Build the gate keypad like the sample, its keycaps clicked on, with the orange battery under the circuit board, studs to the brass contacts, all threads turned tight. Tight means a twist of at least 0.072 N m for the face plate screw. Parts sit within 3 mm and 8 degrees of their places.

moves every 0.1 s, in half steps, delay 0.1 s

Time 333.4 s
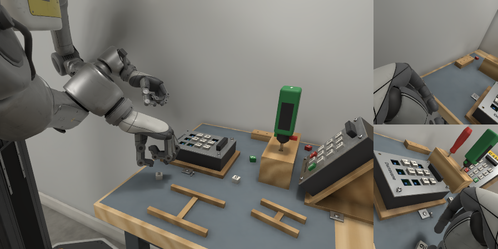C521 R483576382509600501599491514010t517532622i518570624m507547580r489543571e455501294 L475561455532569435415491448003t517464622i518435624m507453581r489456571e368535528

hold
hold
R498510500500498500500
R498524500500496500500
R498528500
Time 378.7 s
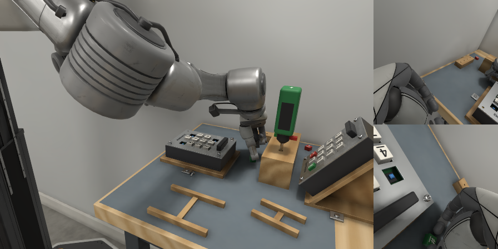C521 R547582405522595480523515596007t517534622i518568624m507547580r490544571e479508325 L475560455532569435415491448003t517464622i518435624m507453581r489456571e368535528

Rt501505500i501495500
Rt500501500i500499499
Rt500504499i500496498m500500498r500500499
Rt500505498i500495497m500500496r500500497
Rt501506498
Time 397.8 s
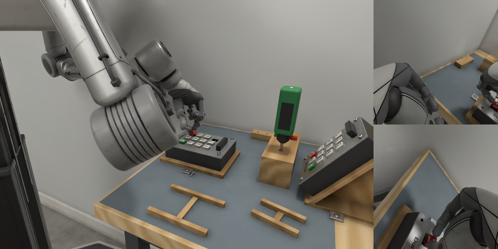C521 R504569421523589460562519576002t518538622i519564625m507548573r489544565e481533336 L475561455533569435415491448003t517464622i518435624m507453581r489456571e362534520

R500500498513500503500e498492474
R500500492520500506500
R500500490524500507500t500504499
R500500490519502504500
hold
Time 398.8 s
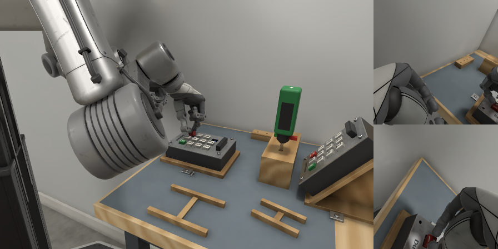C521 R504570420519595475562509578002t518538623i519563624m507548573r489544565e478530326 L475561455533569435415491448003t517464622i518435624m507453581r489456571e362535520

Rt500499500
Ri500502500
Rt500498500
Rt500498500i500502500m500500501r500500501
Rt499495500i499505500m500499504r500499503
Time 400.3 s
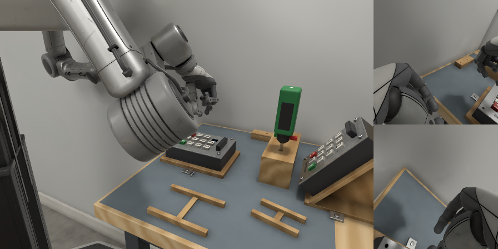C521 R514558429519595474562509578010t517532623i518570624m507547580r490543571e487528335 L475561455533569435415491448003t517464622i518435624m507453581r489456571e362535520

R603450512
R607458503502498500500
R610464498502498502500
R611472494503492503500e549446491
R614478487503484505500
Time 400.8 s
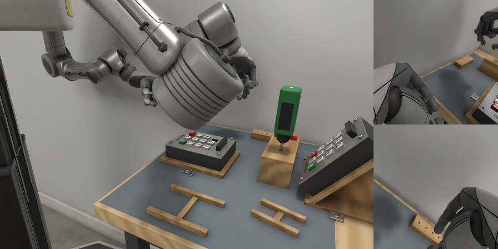C521 R547546431517595475559510580010t517532623i518570624m507547580r490543571e506514340 L475561455533569435415491448003t517464622i518435624m507453581r489456571e362535520

R615488481506478509500
R613498475507474513500
R610512468505470515500
R606528462505468515500
R598546460505468515500
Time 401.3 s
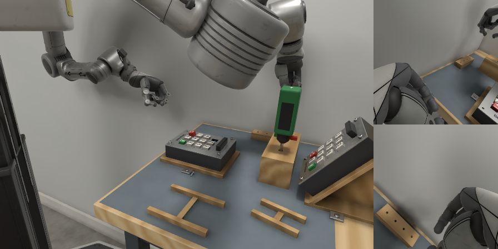C521 R574547426511598481539513591010t517532623i518570624m507547580r490543571e515502337 L475561455533569435415491448003t517464622i518435624m507453581r489456571e362535520

R582564455503468516500
R562580456501470514500
R543592456501472512500
R522586462500478510500
R508572470499486506500
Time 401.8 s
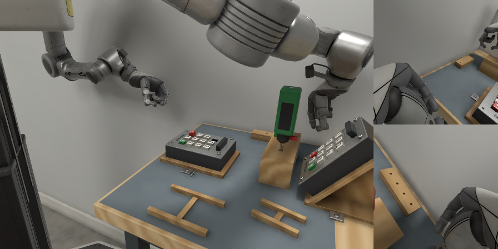C521 R593570414500599485508515599010t517532623i518570624m507547580r490543571e522496351 L475561455533569435415491448003t517464622i518435624m507453581r489456571e362535520

R500546480498492502500
R496520491
hold
hold
hold
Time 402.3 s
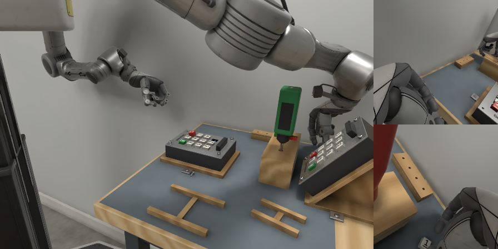C521 R593576411499599485504515599010t517532623i518570624m507547580r490543571e521498355 L475561454533569435415491448003t517464622i518435624m507453581r489456571e362535520

R500510500
R500522500
R498528500
R498524500
R496514499
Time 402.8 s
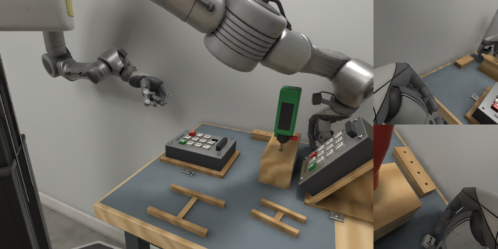C521 R593581411499599485504515599010t517532623i518570624m507547580r490543571e521499358 L475561455533569435415491448003t517464622i518435624m507453581r489456571e362535520

hold
hold
hold
Rt500503499i500497499
Rt501506500i501494500
R498496500
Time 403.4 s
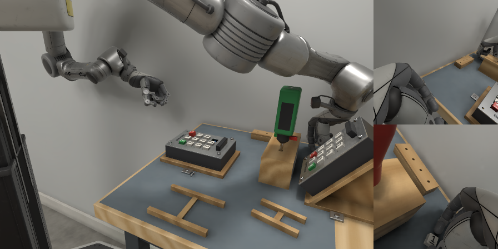C521 R593583411499599485504515599010t517532623i518569624m507547580r490543571e521500359 L475561455533569435415491448003t517464622i518435624m507453581r489456571e362535520

Rt501505500i501495500
Rt500501499i500499499
Rt500503499i500496498r500500499
R496494499t501505498i501495497m500500497r500500497
R496474501500504500500
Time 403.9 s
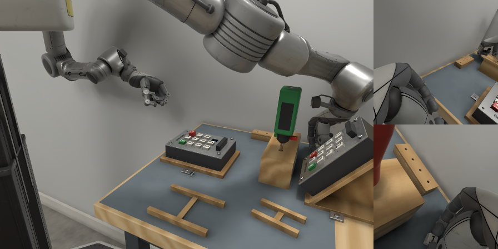C521 R593583411499599485504515599002t517537622i519564624m507547580r490543571e521500359 L475561455533569435415491448003t517464622i518435624m507453581r489456571e362535520

R496448501500510500500m500500496r500500497
R494422501500518500500m500500497r500500497
R490404500500526500500m500500497r500500497
R484390503500534500500m500500497r500500497
R475384510500540500500m500500497r500500497
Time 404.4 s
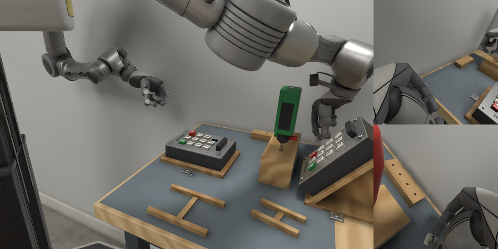C521 R592567412498599484517516597002t517537622i519564623m507547575r490544566e521497347 L475561455533569435415491448003t517464622i518435624m507453581r489456571e362535520

R464384514500546502500
R453388521500550502500m500501497r499501498
R436402526500552502500
R420420534500554502500
R406450539500558502500t501506498i500496499r500502499
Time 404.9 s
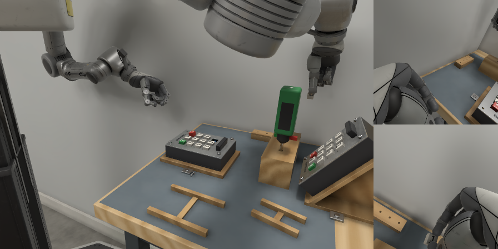C521 R582538416491599487556516581003t517537622i519564623m507548570r489544563e519491332 L475561455533569435415491448003t517464622i518435624m507453581r489456571e362535520

R395482546500558500500
R393516546498558500500
R397544543498558502500
R406568539500556502500
R418584535498554502500
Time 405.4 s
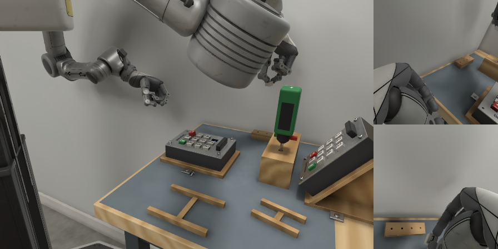C521 R555536427486599494590515540002t518538622i519564624m507548570r489546562e513503337 L475561455533569435415491448003t517464622i518435624m507453581r489456571e362535520

R428598528498550502500e455576555
R440606524498548500500e450570550
R453612519498544500500e444566545
R466612514498538500500e445556539
R477602507498530498500e455542528
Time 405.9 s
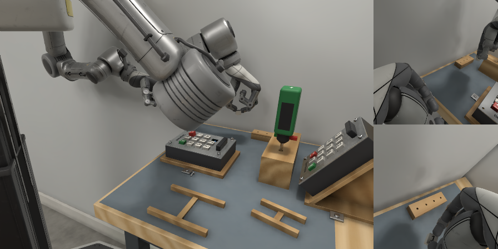C521 R538562434484599501599516495002t518538622i519564624m507548570r489546562e500523350 L475561455533569435415491448003t517464622i518435624m507453581r489456571e362535520

R486584503500522498500
R492558500500512500500
R496538499500504500500
hold
R498504498
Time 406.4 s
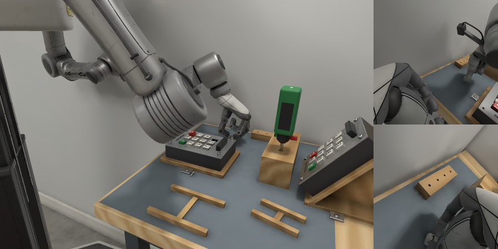C521 R535582436484599503596516478002t518538622i519564624m507548570r489546562e492531355 L475561455533569435415491448003t517464622i518435624m507453581r489456571e362535520

hold
hold
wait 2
R500500498
hold
hold
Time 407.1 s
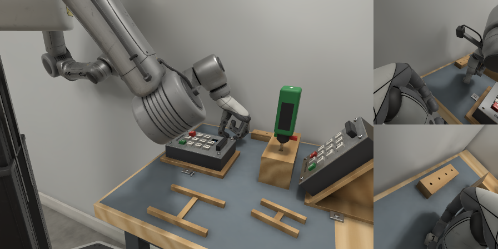C521 R535582436484599503596516478002t518538622i519564624m507548570r489546562e491531355 L475561455533569435415491448003t517464622i518435624m507453581r489456571e362535520

R500498498t500504499i501496499
Rt500501500i500499500
Rt500499500i500501500
hold
Rt500499500i500502500
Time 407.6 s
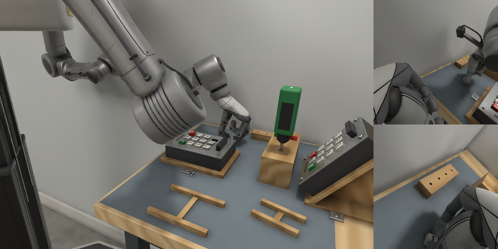C521 R535582436484599503596516478003t517537623i519564624m507548570r489546562e491531354 L475561455533569435415491448003t517464622i518435624m507453581r489456571e362535520

Rt500499500
Rt499497500i499504500m500500503r500499502
Rm500499506r500498505
Rm500499508r500498507
Rr500499506
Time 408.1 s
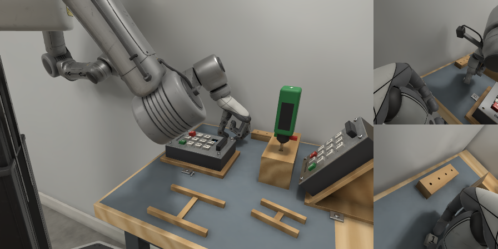C521 R535582436484599503596516478007t517534622i518568624m507547572r489545564e491531354 L475561455533569435415491448003t517464622i518435624m507453581r489456571e362535520

R498496498m499500504r500499504
R498484498500498500500
R500474500500490500500m500500502r500500502
R500476500500472500500r500500501
R498484500500452500500e531470462
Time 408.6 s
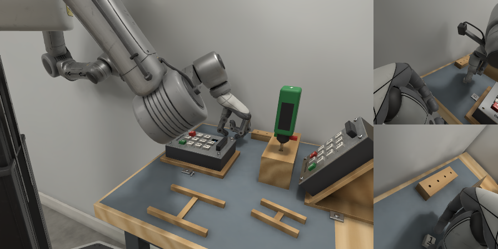C521 R535579436484599502597516484008t517534622i518569624m507546579r489544571e493529352 L475561455533569435415491448003t517464622i518435624m507453581r489456571e362534520

R500488500500440500500e535462453
R500488500502436500500e535460453
R498490500502434502500e533458456
R498490500502434502500e534454460
R498490500502434500500e533450466
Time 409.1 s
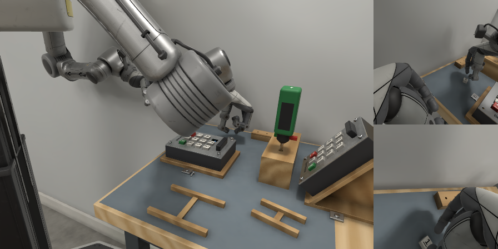C521 R535577436485599494593516534008t517534622i518569624m507546580r489543571e501521343 L475561455533569435415491448003t517464622i518435624m507453581r489456571e362535520

R500490500502434500500
R498492502500434502500
R498492502500434502500
R500496502502436502500
R500502502502438502500
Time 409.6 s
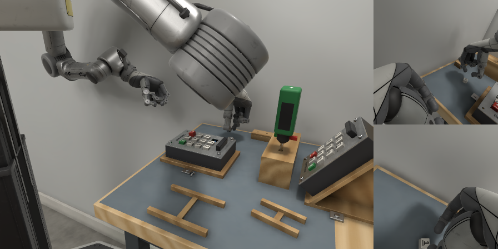C521 R535575436492599486556516581008t517534622i518569624m507546580r489543571e510507336 L475561455533569435415491448003t517464622i518435624m507453581r489456571e362534520

R498504500502450502500
R498504500500464502500
R498500498500482502500
hold
hold
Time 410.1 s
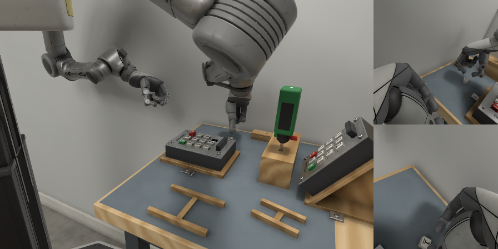C521 R536576436497599484520516597008t517534622i518569624m507546580r489543571e517498337 L475561455533569435415491448003t517464622i518435624m507453581r489456571e362534520

R500498500500500500500
hold
R498502500
R498512500500504500500
R500524502500506500500
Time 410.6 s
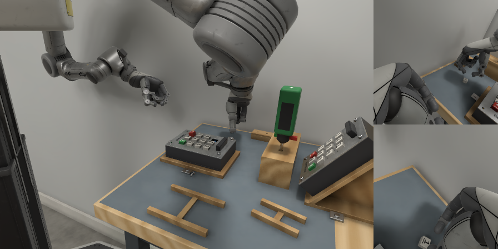C521 R536576436497599485520516597008t517534622i518569624m507546580r489543571e517498337 L475561455533569435415491448003t517464622i518435624m507453581r489456571e362534520

R500528502
R498526500500502498500
R498516498
hold
hold
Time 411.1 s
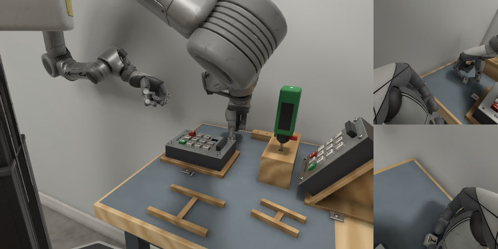C521 R536583437496599484523516596008t517534622i518569624m507546580r489543571e515502338 L475561455533569435415491448003t517464622i518435624m507453581r489456571e362534520

R498498500
hold
hold
R498498500
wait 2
Rt500502500i500497500
Rt501505500i501494500
Rt501505500
Rt501505500i501494500
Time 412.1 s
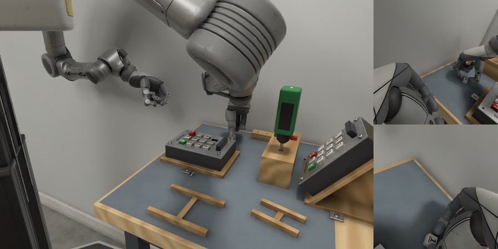C521 R536583437497599484523516596004t517536623i518566624m507546580r489543571e515502338 L475561455533569435415491448003t517464622i518435624m507453581r489456571e362534520

Rt500502499i500498498
Rt501505498i501495497m500501499r500500498
R498496500i501494497m500500496r500500497
R496484499500502500500i501495498r500500497
R495468495500504498500t500505498m500500496r500500497
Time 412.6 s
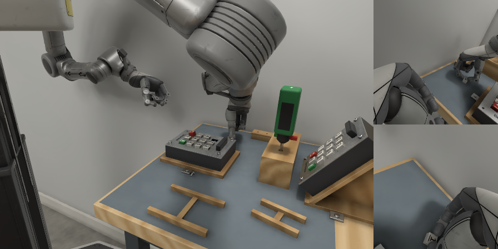C521 R536583437497599484523516596002t517537622i519564624m507547579r489544570e515502338 L475561455533569435415491448003t517464622i518435624m507453581r489456571e362534520

R485450481497512497500m500500497r500500497
R474438465493520495500m500500497r500500497e498478464
R459440444489528494500m500500497r500501497
R449450427484532493500
R448466421484532493500m500501497r500501498
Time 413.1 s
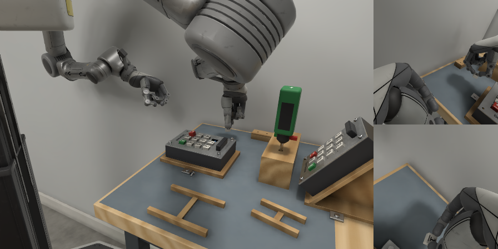C521 R531570429498598480537519591002t517537622i519564624m507547573r489544565e513498330 L475561455533569435415491448003t517464622i518435624m507453581r489456571e362534520

R451482427487528495500
R461502445489518498500r500501498
R476514466492510500500
R488512484
hold
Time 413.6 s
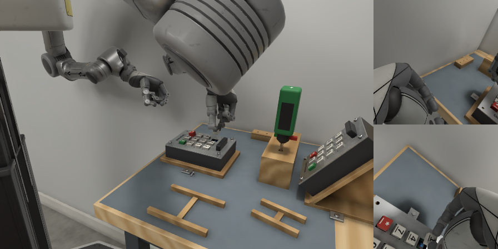C521 R520567412496596471556526578002t517537622i519564624m507548570r489545562e506499319 L475561455533569435415491448003t517464622i518435624m507453581r489456571e362534520

hold
hold
R498502498496504499500
R498506498494506499500
R498506498492506500500
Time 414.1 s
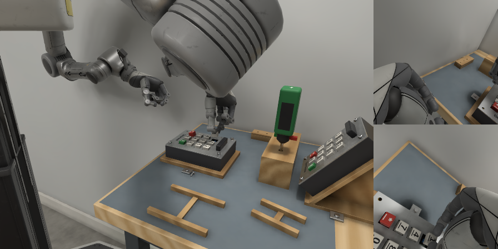C521 R520567412496595470557527577002t517537622i519564624m507548570r489546562e506500319 L475561455533569435415491448003t517464622i518435624m507453581r489456571e362534520

R498506498492506500500
R498506498496504499500
R498506498
hold
R496502501
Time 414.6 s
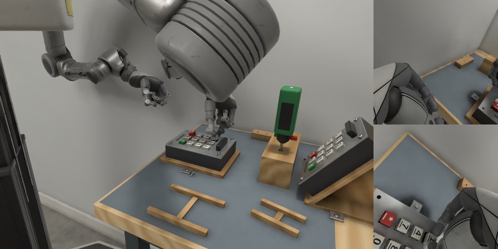C521 R520569411495594465561530574002t517537622i519564624m507548570r489546562e507502322 L475561455533569435415491448003t517464622i518435624m507453581r489456571e362534520

R497500505
R497500507
R498500502509500502500
R499500496518500506500
R500500490522500507500
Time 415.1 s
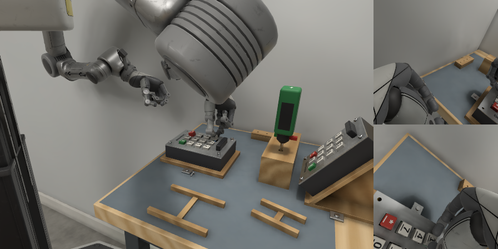C521 R520570412494594468560529574002t517537622i519564624m507548570r489546562e506502322 L475561455533569435415491448003t517464622i518435624m507453581r489456571e362534520

R500502490522500505500
R499500494515500503500
hold
hold
Rt501504499i500497499
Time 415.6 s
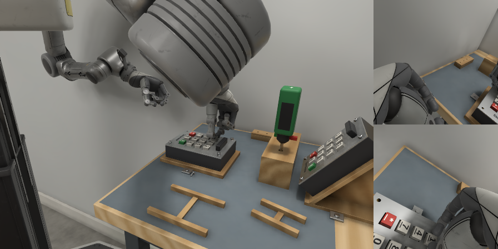C521 R520571411490598482559521578002t517537622i519564624m507548570r489546562e502500314 L475561454533569435415491448003t517464622i518435624m507453581r489456571e362534520

Rt500501500i500499500
Rt500499500i500501500
hold
Rt500499500i500501500
Rt500498500i500502500
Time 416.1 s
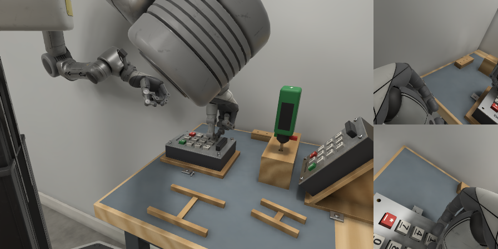C521 R520571411490598482559521578004t517537622i519564624m507548570r489546562e502500314 L475561455533569435415491448003t517464622i518435624m507453581r489456571e362534520

Rt499497500i499504500m500500502r500499502
hold
Rm500499506r500499505
Rt500499500m500500506r500499506
Rt500499500m499500506r500499506
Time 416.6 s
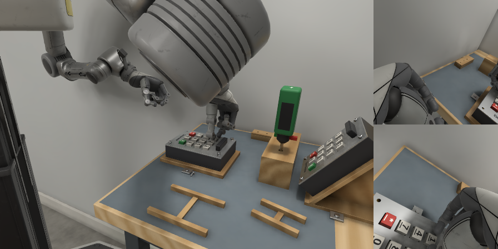C521 R520571411490598481559521578008t517534622i518569624m507547573r489544564e502500314 L475561455533569435415491448003t517464622i518435624m507453581r489456571e362534520

R498494500m499500504
R498488500r500500502
Rm500500502
Rr500500501
hold
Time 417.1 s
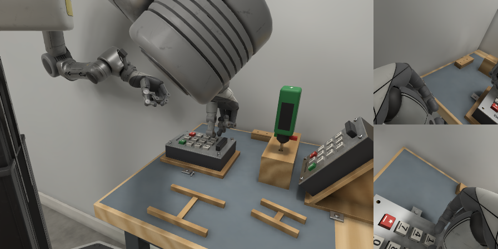C521 R520569411490598482559521578009t517533622i518569624m506547579r489544570e502500314 L475561455533569435415491448003t517464622i518435624m507453581r489456571e362534520

hold
Rt501504500i501496500
R498496500502500500500t501505500i501495500
R498496500506500499500t501505500i501494500
R498496500508500498500t501505500i500494500
R498498500506500501500t500503499i500497499
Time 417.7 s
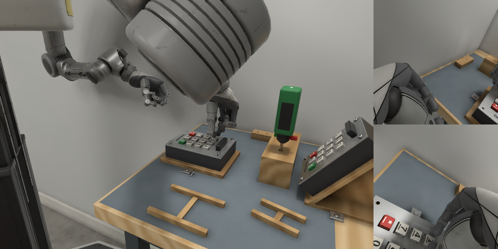C521 R520569411491598484559518578002t517537622i519564624m507547580r489543571e501500313 L475561455533569435415491448003t517464622i518435624m507453581r489456571e362534520

R498500500506502501500t501512496i502489494m500500498r500500498
R498504500t500502500i500498500m500500501r500500501
R498506500t500506498i501493497m500500499r500500499
Rt499497502i499503503m500500501r500500501
Ri500502501
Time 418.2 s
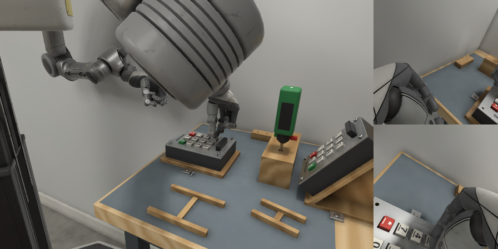C521 R520570412490599488560516579000t519544621i520558622m507547579r489543571e500500311 L475561455533569435415491448003t517464622i518435624m507453581r489456571e362534520

hold
hold
R498502500
R498508500
R498516500e501504504
R498524498i499501501
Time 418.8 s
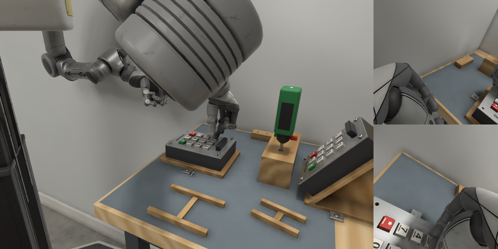C521 R520571412490599488560516579000t518542623i520559623m507547580r489543571e499501312 L475561455533569435415491448003t517464622i518435624m507453581r489456571e362534520

R495522497
R497518495498500500500t500503500i499500501
R497504495t501509498i501495499m500500497r500500498
R493490497t501515495i502489495r500500497
R477488507t502516493i503487493m500500496r500500497
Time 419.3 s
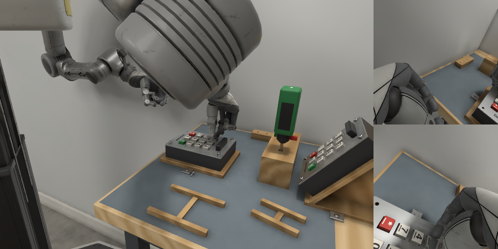C521 R520571412490599488560516579000t518542621i520557621m507547579r489543571e500501312 L475561455533569435415491448003t517464622i518435624m507453581r489456571e362534520

R461490517t499497501i499504502m500500502r500500502
R468500513
R485506507
R497516503m500500502
R500524500
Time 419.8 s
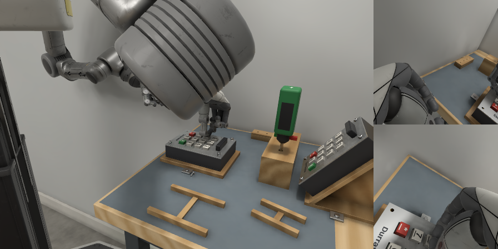C521 R515571415491599487560516579000t518542622i519559622m507547579r489543571e499504313 L475560455533569435415491448003t517464622i518435624m507453581r489456571e362534520

R498522498i499503503
R497516497t500502500i500501501
R497502497t501509498i501494498m500500497r500500497
R493490497t501517494i502488494
R477486509t502518493i503485492m500500496r500500497
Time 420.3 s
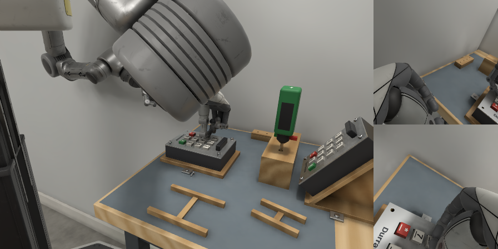C521 R515572415490599488560516579000t518542621i520557621m507547580r489544571e498504314 L475561455533569435415491448003t517464622i518435624m507453581r489456571e362534520

R461490519t499497502i498504503m500500502r500500502
R468500513i496505503
R487506505
R498516500
R500524500e498506502
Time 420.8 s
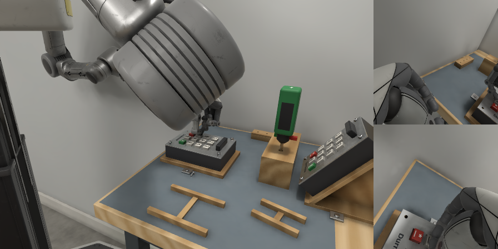C521 R509571417491599487560516579000t518542622i520559623m507546580r489544571e497507315 L475560455533569435415491448003t517464622i518435624m507453581r489456571e362534520

R497522497i499503502
R497518497t500502500i500502501
R497504497t500507499i500497500m500501498r500500498
R494490499t501513496i502491496m500500496r500500497
R477488509t502517493i503486493r500500497
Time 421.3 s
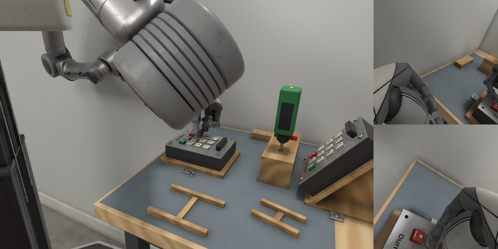C521 R510571418491599488560516579000t518542621i520557621m507547579r489544571e498507316 L475561455533569435415491448003t517464622i518435624m507453581r489456571e362535520

R463490516t499497501i499504502m499500502r500500502
R468500513m499500502
R487506505m500500502
R496516501m500500502
R500524500
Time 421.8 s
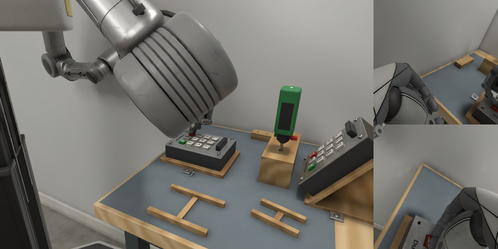C521 R504571420491599488560516579000t518542622i520558622m507547579r489544571e496511318 L475560455533569435415491448003t517464622i518435624m507453581r489456571e362535520

R500522498i499503503
R499516496t500503500i500500501m500501500
R499502496t501510497i501494498m500500497r500500497
R496490493t502518493i503487493
R483486471t502518492i503485491m500500496r500500497
